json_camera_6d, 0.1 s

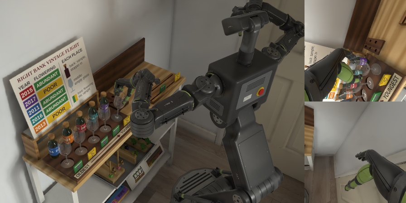R 462 -406 1940, -4 76 65, -35 -62 70, 96, tips 15 -12 123, 21 106 124, 4 106 125, -13 107 122, -28 104 102. L -158 -20 1706, -44 78 44, 53 62 -58, 48, tips 16 -14 124, 23 -77 125, 7 -76 126, -10 -43 56, -22 -42 51. Base. Camera 1256, 4 -76 -65
{"right": {"position": [0.462, -0.406, 1.940], "rotation": [-0.936, 0.197, -0.292, -0.350, -0.617, 0.705], "gripper": 0.096, "thumb": [0.015, -0.012, 0.123], "index": [0.021, 0.106, 0.124], "middle": [0.004, 0.106, 0.125], "ring": [-0.013, 0.107, 0.122], "little": [-0.028, 0.104, 0.102]}, "left": {"position": [-0.158, -0.020, 1.706], "rotation": [0.729, 0.023, 0.684, 0.525, 0.622, -0.581], "gripper": 0.048, "thumb": [0.016, -0.014, 0.124], "index": [0.023, -0.077, 0.125], "middle": [0.007, -0.076, 0.126], "ring": [-0.010, -0.043, 0.056], "little": [-0.022, -0.042, 0.051]}, "base": [0.000, 0.000, 0.000]}

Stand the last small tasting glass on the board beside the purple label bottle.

{"right": {"position": [0.462, -0.406, 1.940], "rotation": [-0.936, 0.198, -0.291, -0.350, -0.617, 0.705], "gripper": 0.096, "thumb": [0.015, -0.012, 0.123], "index": [0.021, 0.106, 0.124], "middle": [0.004, 0.106, 0.125], "ring": [-0.013, 0.107, 0.122], "little": [-0.028, 0.104, 0.102]}, "left": {"position": [-0.155, -0.019, 1.708], "rotation": [0.729, 0.023, 0.684, 0.526, 0.621, -0.581], "gripper": 0.033, "thumb": [0.017, -0.026, 0.123], "index": [0.023, -0.071, 0.124], "middle": [0.007, -0.070, 0.124], "ring": [-0.011, -0.042, 0.056], "little": [-0.021, -0.042, 0.051]}, "base": [0.000, 0.000, 0.000]}
